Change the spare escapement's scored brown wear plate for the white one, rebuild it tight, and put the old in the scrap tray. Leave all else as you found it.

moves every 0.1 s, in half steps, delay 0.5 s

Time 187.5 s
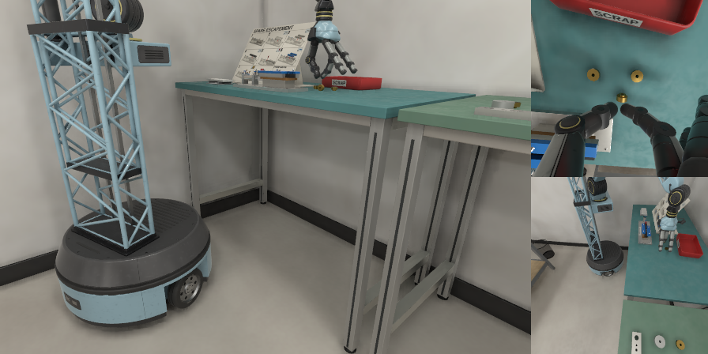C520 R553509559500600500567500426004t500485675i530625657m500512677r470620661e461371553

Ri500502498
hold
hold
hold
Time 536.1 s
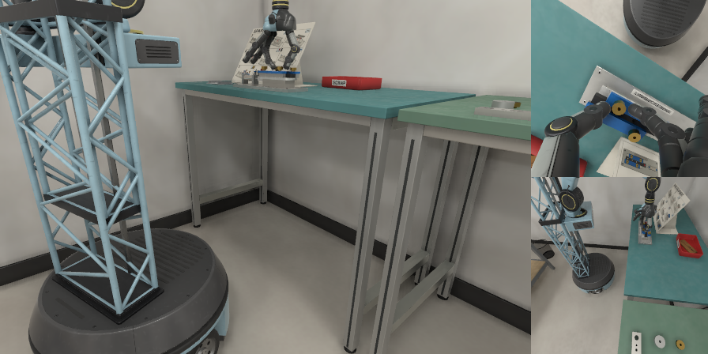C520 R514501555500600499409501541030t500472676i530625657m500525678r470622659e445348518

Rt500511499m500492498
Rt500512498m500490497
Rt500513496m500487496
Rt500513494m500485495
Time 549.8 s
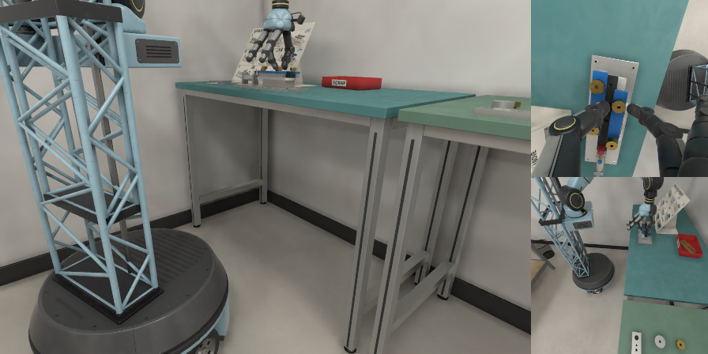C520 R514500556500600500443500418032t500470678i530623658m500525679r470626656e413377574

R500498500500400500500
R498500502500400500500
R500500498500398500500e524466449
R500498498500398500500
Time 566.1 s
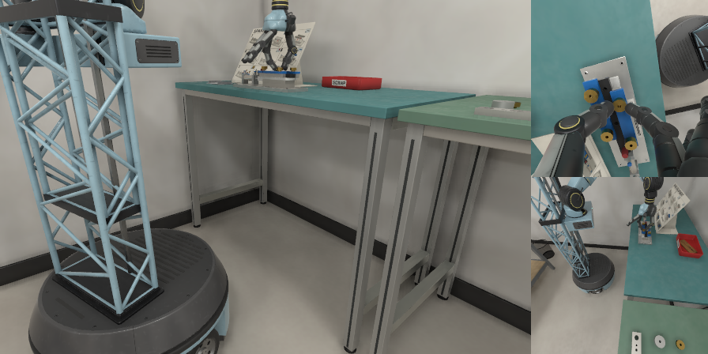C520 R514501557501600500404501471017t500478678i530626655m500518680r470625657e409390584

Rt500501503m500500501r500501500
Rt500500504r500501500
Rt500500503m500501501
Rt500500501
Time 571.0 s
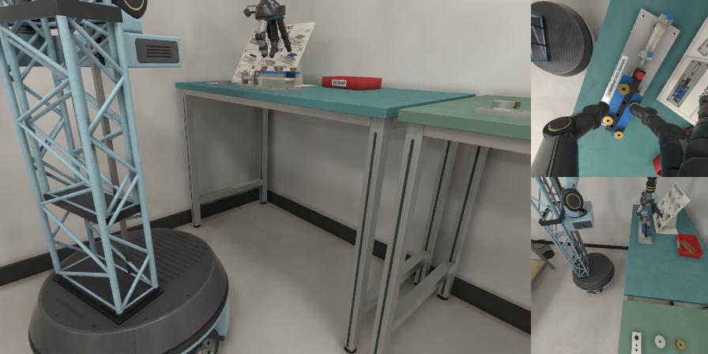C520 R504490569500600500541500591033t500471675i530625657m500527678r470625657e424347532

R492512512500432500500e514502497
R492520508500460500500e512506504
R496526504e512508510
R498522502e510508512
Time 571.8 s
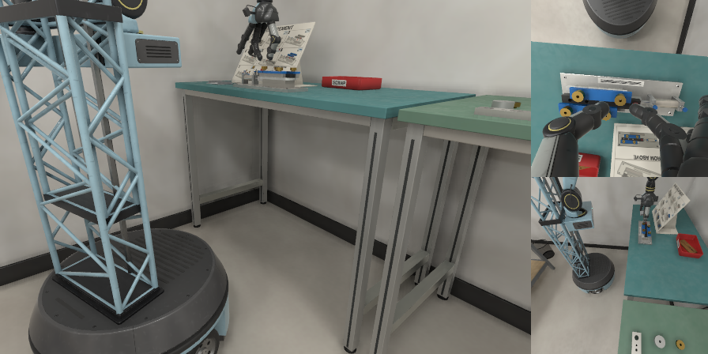C520 R500494573500600499434501575033t500471675i530625657m500527678r470625657e430346526

hold
R500500500
hold
Rm500498500
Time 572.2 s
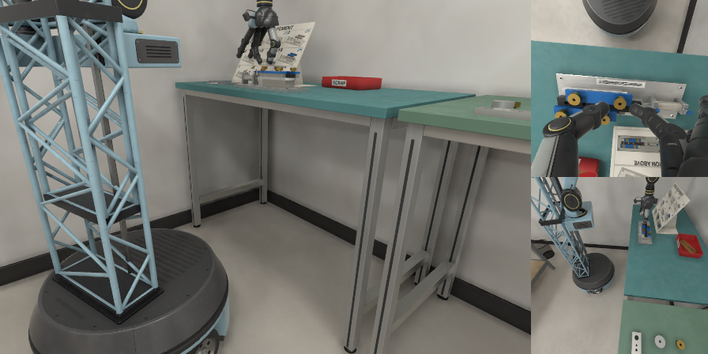C520 R500497573500600499435501576033t500471675i530625657m500527678r470625657e431347527

R498506502t500501500m500496499
R498514502t500507498i500496504m500487496r500497502
R498520502500498502500t500502501i500500501m500499500r500500499
R500520500t500504499i500498502m500493498r500499500
R500512498t500498501i500501499m500506502r500502498
hold
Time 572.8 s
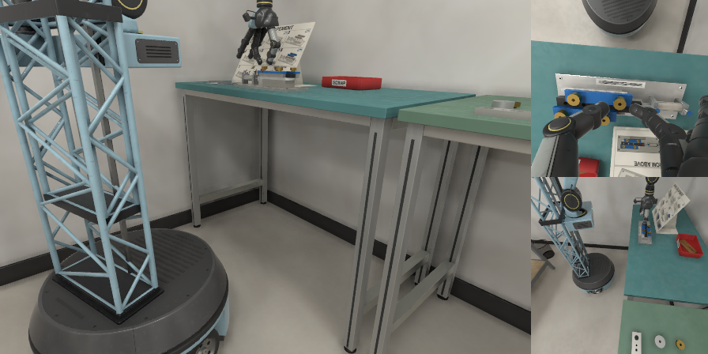C520 R500497573500600499435501576033t500471675i530625657m500526678r470625657e431347528

Rt500498501i500503497m500506502
hold
Rt500504500i500504496m500492500r500502499
hold
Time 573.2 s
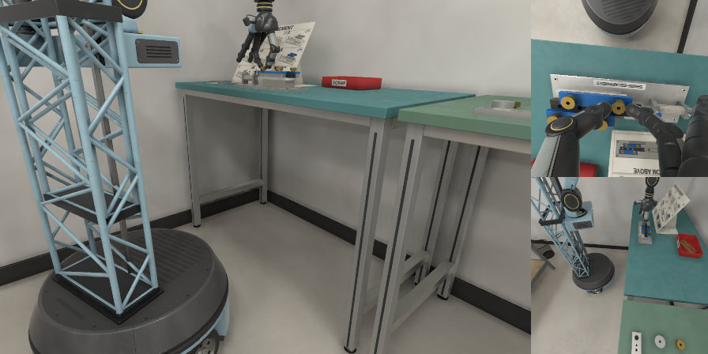C520 R500501573499600499434500575023t500474675i530622659m500520677r470623658e433348530

hold
hold
Rt500503501m500494499
Rt500504500m500492498
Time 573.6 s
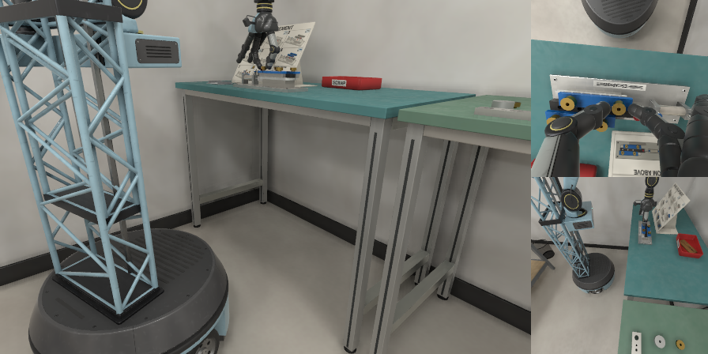C520 R500501573499600499434500575028t500473676i530622659m500524679r470625656e433348530

Rt500506500m500489497
Rt500506499m500488496
Rt500507498m500486495
Rm500485494
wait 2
R500502500500540500500
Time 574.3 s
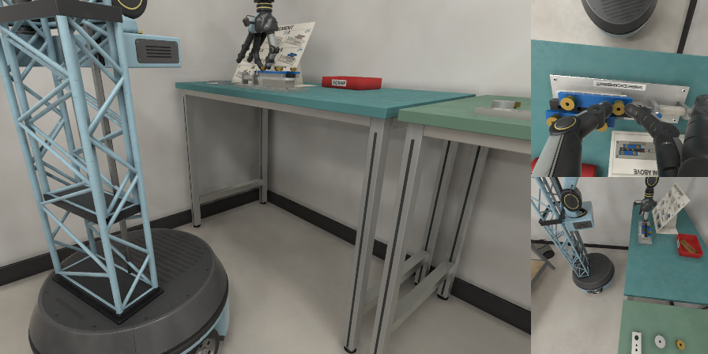C520 R500501573500600499434500575018t500477677i530623659m500518679r470626656e433348530

R502502500500582500500
R500500500500600500500e475506529
R500500500500600500500
R500502498500600500500
R500502498500598500500
R500502498500598500500t500500499m500498499e471512533
R498502498500600500500m500497498
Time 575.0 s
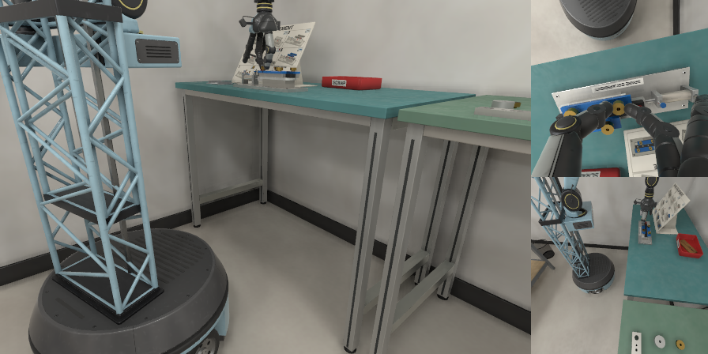C520 R500501573499600500466500594018t500477677i530623659m500518679r470626656e432349532

R498500498500600500500t500501498m500495498
R500500498500600500500m500492497
R500502498498602500500t500502498m500488496e468518541
R498502498498602500500t500502499m500486495
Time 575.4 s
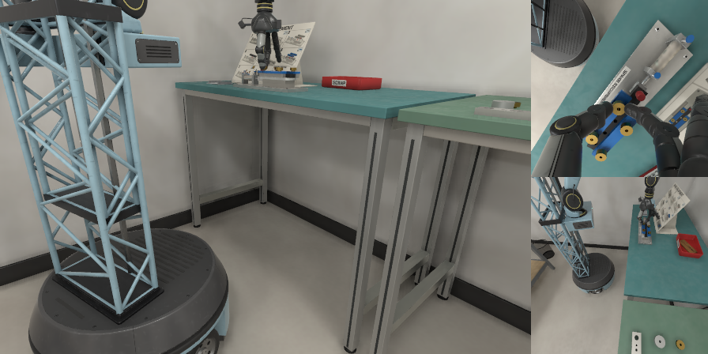C520 R500501573499600500537500593018t500477677i530623659m500518679r470626656e427350537

R498502498500602500500e462524545
R498500498500604500500
R496500498500602500500
R496502498500600500500t500500502m500496500
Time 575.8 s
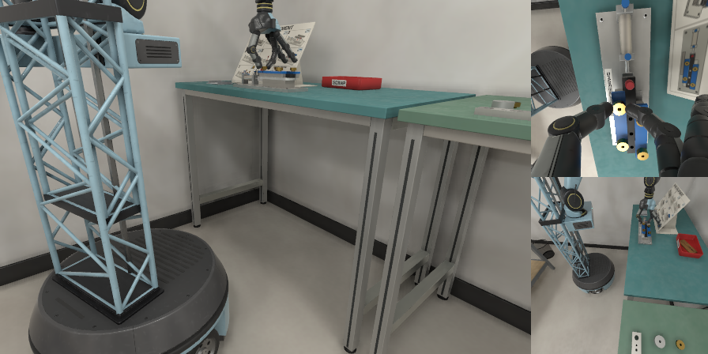C520 R500501573499600501590500544020t500477675i530623659m500520679r470626656e421353544

R496502498500598500500t500501503m500494500e464534549
R496502500500598500500m500492499
R496502502500598500500t500503502m500490497
R498502500500598502500t500503500m500488495e466546551
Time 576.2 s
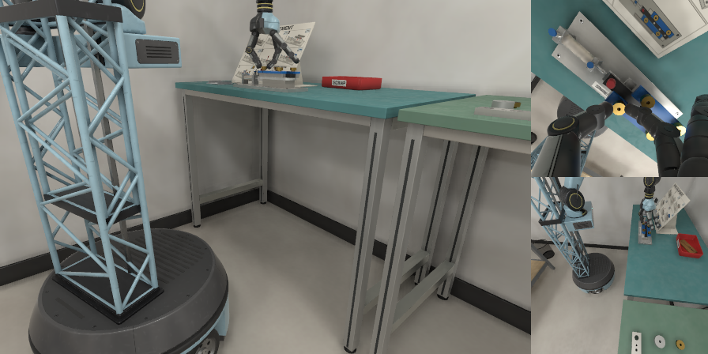C520 R500501573500600501596500471019t500477675i530623659m500519678r470626656e413358553

R498504502500596502500t500504498m500486494
R498504502500596500500
R498502502500596500500t500501497m500498499
R498502502500594500500t500502496m500496498e472554545
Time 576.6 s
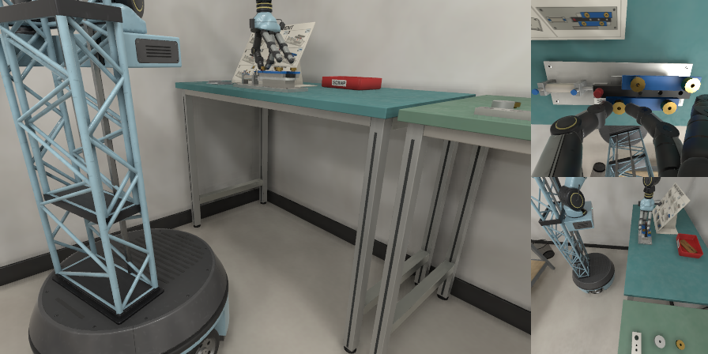C520 R500501573501600501553500415020t500477678i530623659m500519680r470626656e406364563

R500502502500592500500t500503495m500495498
R500502502500592500500t500504495m500492497
R500502500500592500500t500505496m500490496e483552535
R500502500500592500500t500505499m500489496
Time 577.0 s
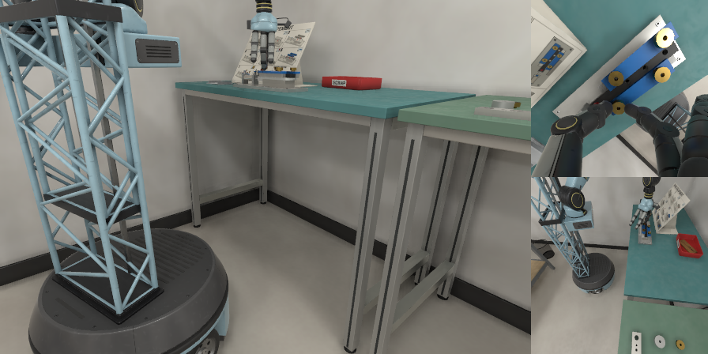C520 R500501573501600501476501403019t500476677i530623659m500518679r470626656e398376574

R500500500500588500500
R502500500500560500500e493534522
R502502500500526500500
Rt500500503m500498500
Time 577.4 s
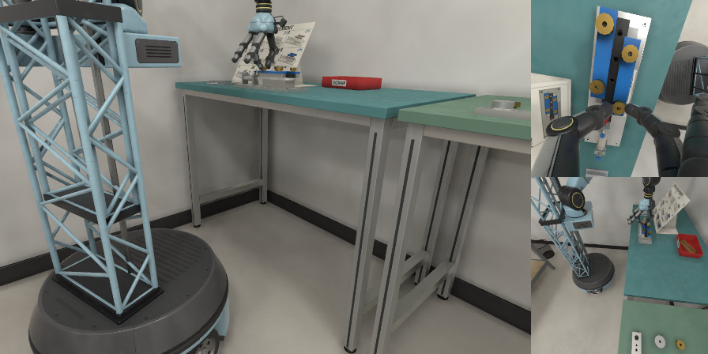C520 R500501573501600500421501439018t500477673i530623659m500518678r470626656e393387582

Rt500500505m500497500
Rt500500504m500496499
Rt500501500i500502499m500498499
Rt500501496i500501500m500499499
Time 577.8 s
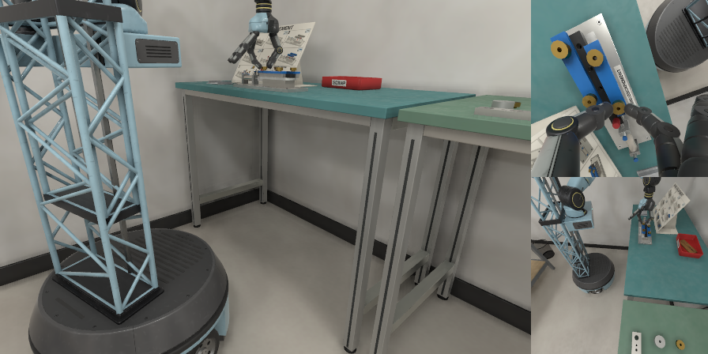C520 R500501573501600500402501479017t500478674i530623659m500518678r470626656e391394587

Rm500500499
Rt500500497m500501500
R500496500500490500500i500499501
R500494500500474500500t500498499m500502500
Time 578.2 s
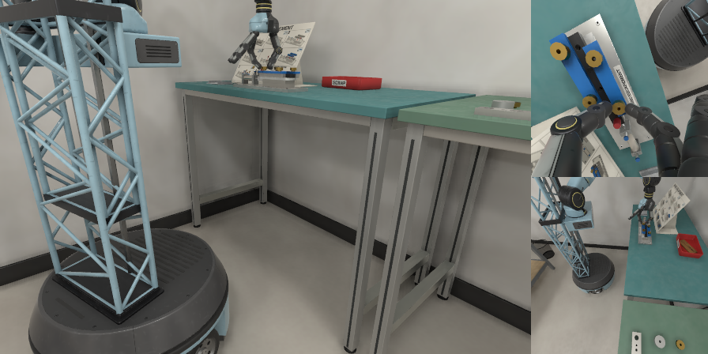C520 R500501573501600500402501479020t500476678i530623659m500519679r470626656e391394587

R500494500500448502500t500497500m500502500
R500496498500424502500t500498500e513460474
R500496500500410500500t500498501i500501499m500504500r500499501
R500496500500408500500
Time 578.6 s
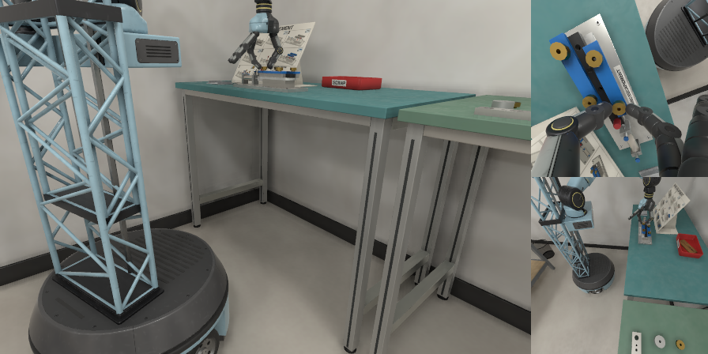C520 R500501573501600500402501478022t500476674i530623658m500520678r470626656e391394587

R500498500500408500500e519450463
R500500500500406500500t500500501i500502498r500499501
R498500500500406500500t500500501
R500498500500406500500i500503497e524454459
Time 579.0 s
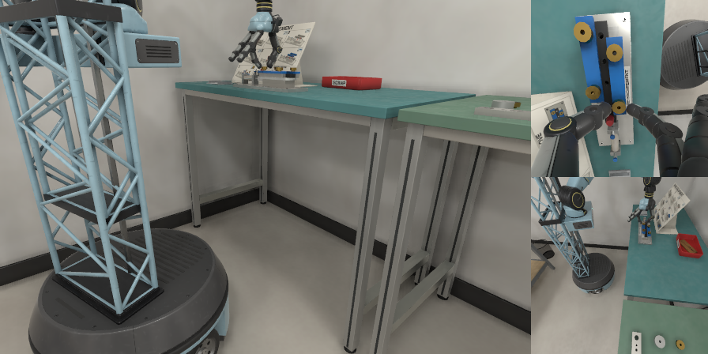C520 R500500573500600500420500440025t500474674i530623659m500522679r470626656e393388583

R502498500500406500500
R500498500500404500500
R500498500500404500500e530458455
R500498498500404500500i500504496
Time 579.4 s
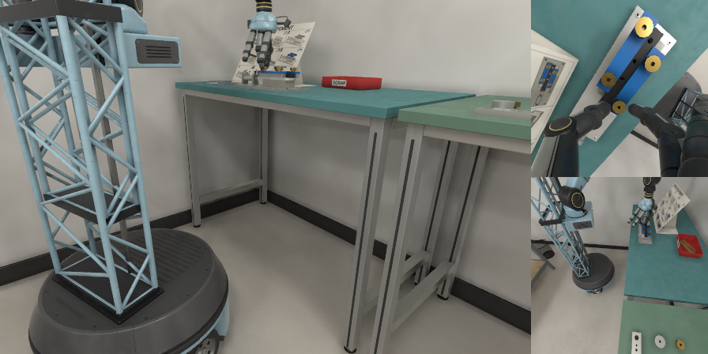C520 R500500573500600500484500401030t500473675i530622659m500525678r470625657e399375573

R498500500500402500500
R500500498500400500500e534466455
R502498500500398500500
R500500502500398500500
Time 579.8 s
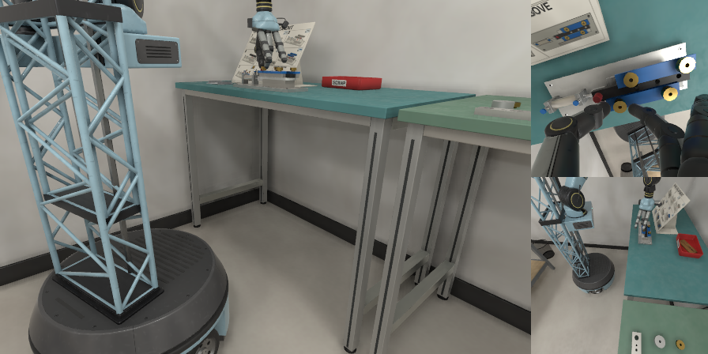C520 R500500573500600500544500410030t500473676i530622659m500525679r470625657e403368566

R500498500500400500500e532476459
R500498498500400500500
R498500502500398500500
R500500500500398500500
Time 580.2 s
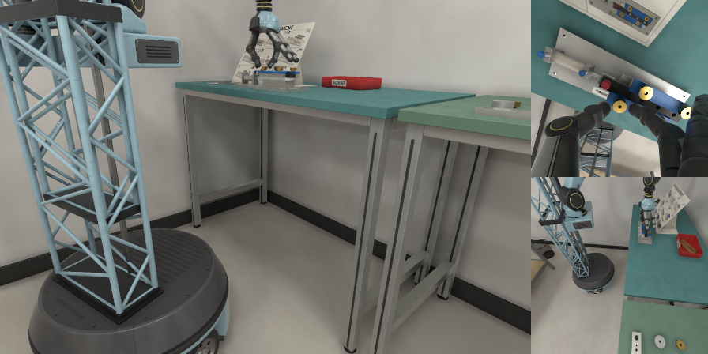C520 R500500573500600500592500462030t500473676i530622659m500525679r470625657e410360556

R500500498500400502500e529486467
R500498500500400502500
R500500502500400500500
R502500500500398500500
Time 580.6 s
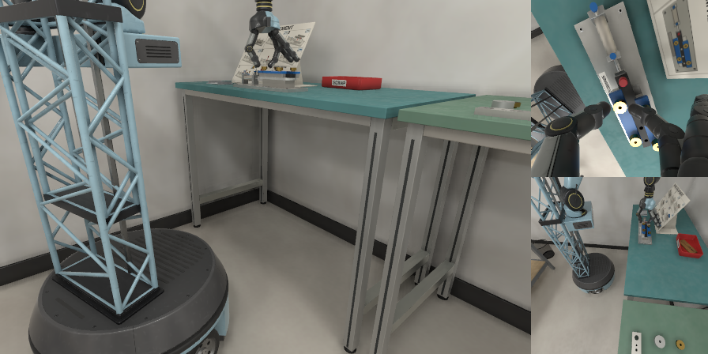C520 R500500573500600500594500534030t500473676i530622659m500525679r470625657e417354548

R500500498500398500500
R500500500500400500500e521492475
R500498500500404500500
R498502502500404500500
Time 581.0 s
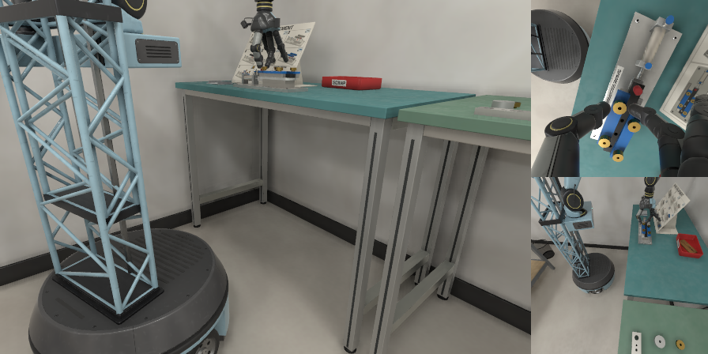C520 R500500573499600500546500589030t500473676i530622659m500525679r470625657e423351540

R500506500500404500500
R500508498500414500500
R500504500500450500500
hold
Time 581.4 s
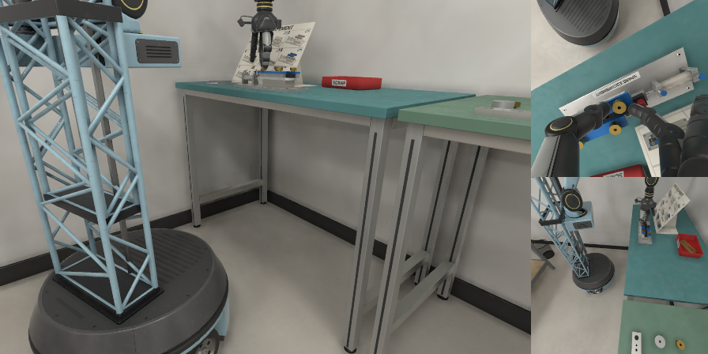C520 R500500573500600500475500597030t500473676i530622659m500525679r470625657e429349533

hold
hold
Rt500507500i500505495m500491499r500501498
hold
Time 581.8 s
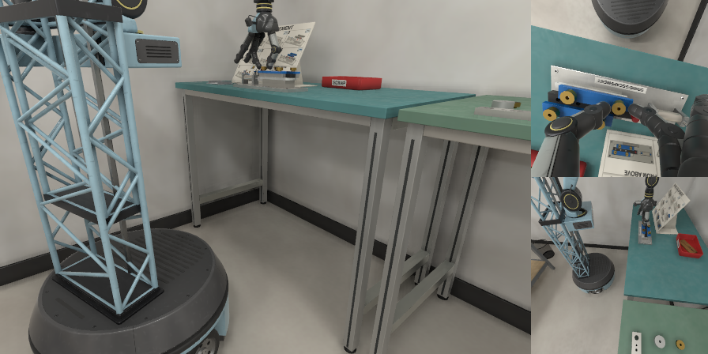C520 R500501573500600499422501562030t500473676i530622659m500525679r470625657e434348529

Rt500506500m500492500
Rt500505500m500495500r500504496
Rt500508499m500493499
Rt500510498m500490498r500506494
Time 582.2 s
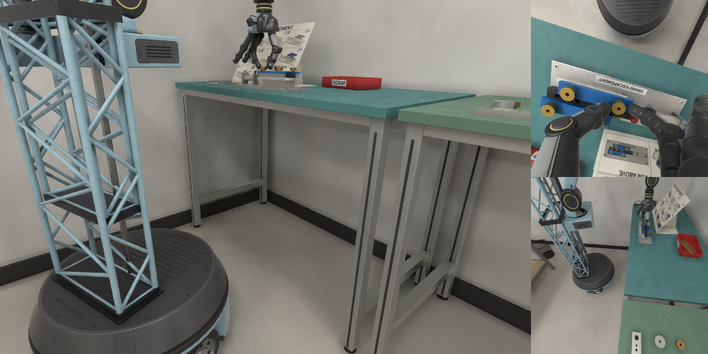C520 R500501573500600499421501561028t500473676i530622659m500524678r470625657e434348528

Rt500512497m500488497r500505495
Rt500513496m500486495
Rt500514495m500484494
Rt500514494m500482492
hold
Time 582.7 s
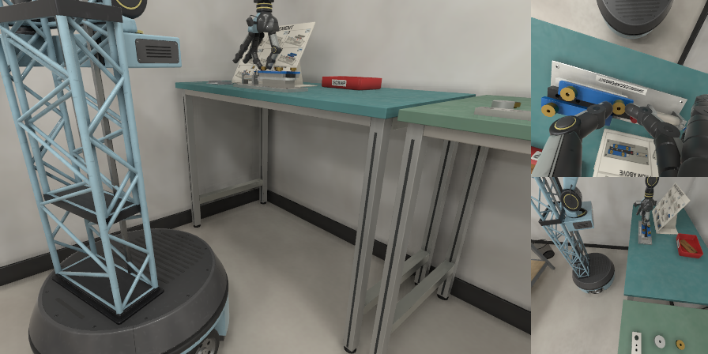C520 R500501573500600499421501561019t500477677i530623659m500519679r470623659e434348528

hold
R498502502500540500500e489504516
R498502500500580500500
R498502502500598500500t500501500m500496499
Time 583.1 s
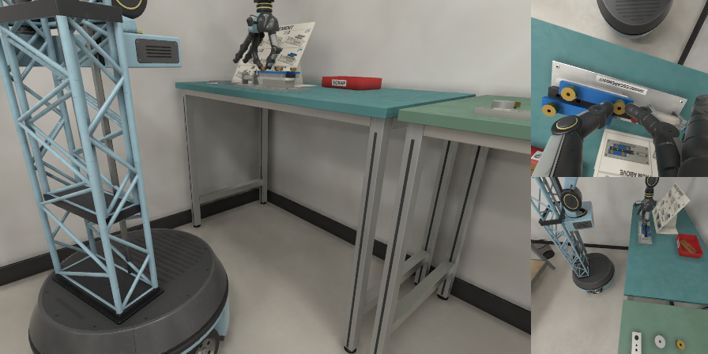C520 R500501573500600499421501561018t500478677i530623659m500519679r470623659e434348528

R498502500502600500500m500495498e477508529
R498502500502602500500t500503499m500493498
R498502500500600500500t500505498m500490497
R500502500500600502500t500507497m500487496
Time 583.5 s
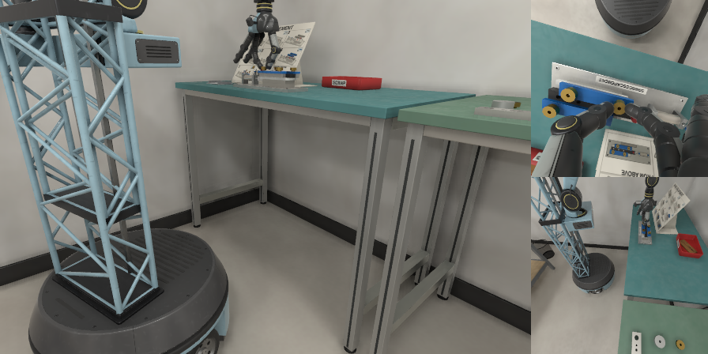C520 R500501573500600499427501568017t500479676i530623659m500519679r470623659e434348529

R498502500500600502500t500508497m500485495e473512535
R498502500500600500500
R498502500500600500500
R498502498500602500500
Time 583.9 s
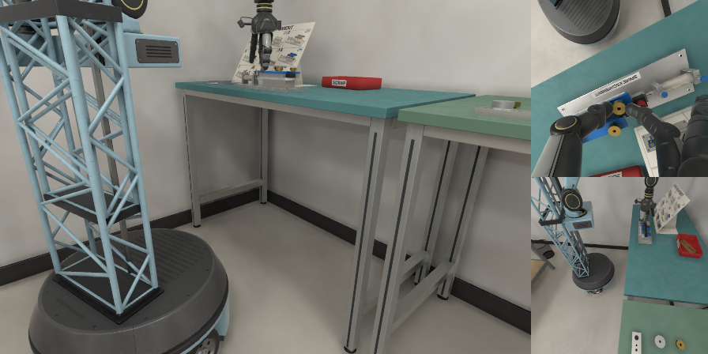C520 R500501573500600500490500600019t500477677i530623659m500519679r470623659e429349535

R498502500500604500500t500502500m500497499e466520541
R498502500500604500500t500503500m500495498
R498502500500604500500t500504499m500492497
R498502500500602500500t500506499m500488496e464528545
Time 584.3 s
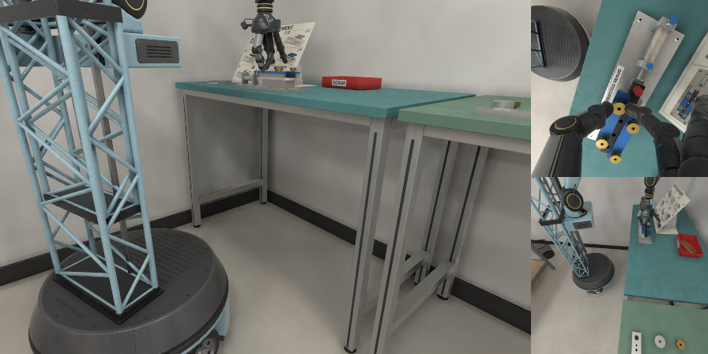C520 R500501573500600500566500575018t500478676i530623659m500519679r470623659e422352543

R498502500500600500500t500507498m500485495
R498502500500598500500t500508498m500482494
R498502500500600500500e464536549
R498504500500600500500
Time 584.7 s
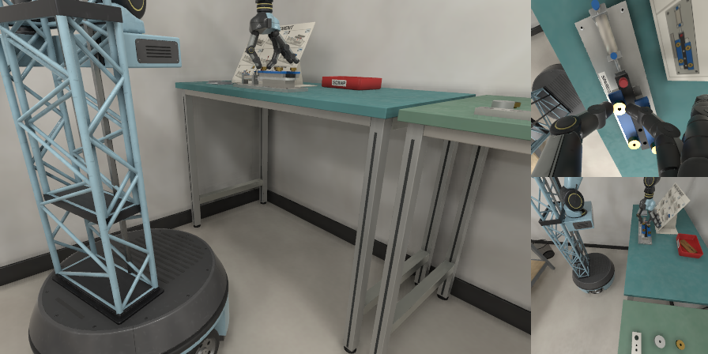C520 R500501573500600501598500519019t500478676i530623659m500520679r470623659e417355549

R498504500500600500500
R498504500500598502500e466546551
R498504500500598502500t500501499m500495498
R498504502500596500500t500502498m500492497
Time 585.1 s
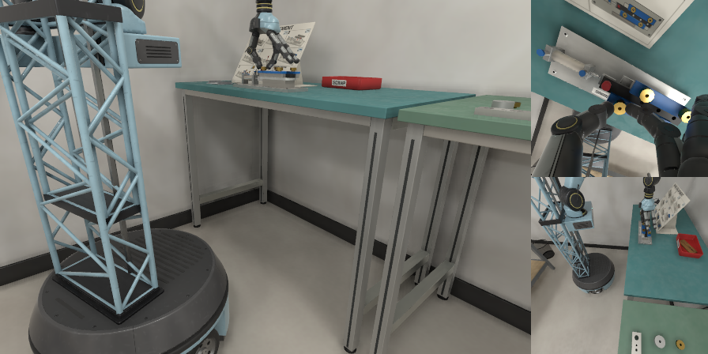C520 R500501573500600501586500448018t500479676i530623659m500520679r470623659e410361558

R498504500500596500500t500502497m500490496e470550547
R498504500500594500500t500504497m500486495
R498502502500592500500t500505497m500484494
R498502502500592500500t500507498m500482494e479552537
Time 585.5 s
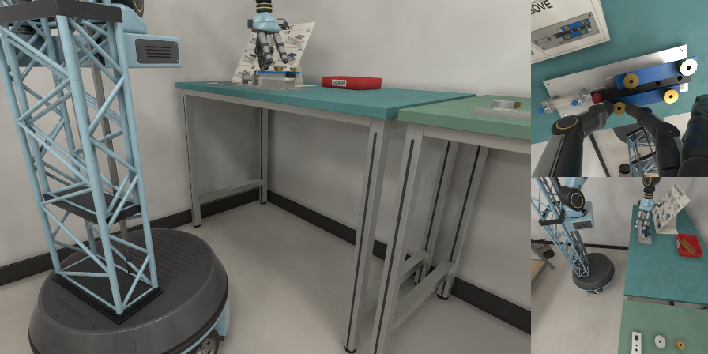C520 R500501573500600501530501405018t500479677i530623659m500519679r470623658e403369567

R500502502500592502500
R500502502500586502500e485552535
R500502502500558500500t500504501m500498500
Rt500506501m500497499
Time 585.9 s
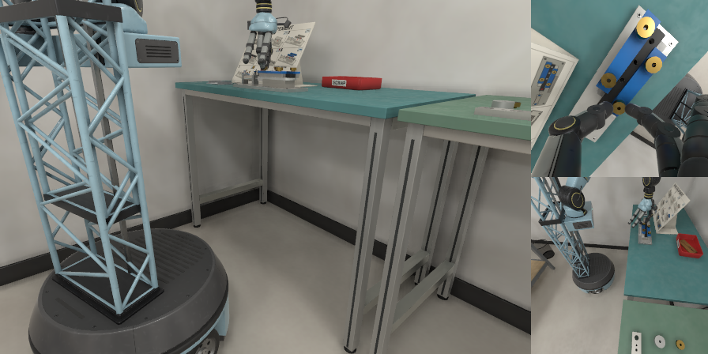C520 R500501573501600500461501408019t500477675i530623659m500519678r470623659e396379577

Rt500508502m500496499
R500504500t500510500m500493498
Rt500508499i500503497m500493498r500504497
Rt500502499i500501499m500497499r500502499
